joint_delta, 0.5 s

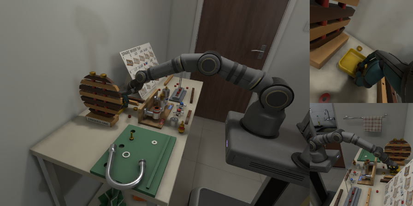R joints 3 66 1 52 13 24 -2, 714 13 20, 3 20 -98, 99 -14 0, 9, tips 14 23 91, 15 53 92, 5 37 57. Torso joints 573. Base. Camera 303 693 493, 27 -83 -49, -94 -34 6

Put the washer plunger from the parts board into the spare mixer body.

R490425489556496518514501t500500501i500503499m500500504 B500500500
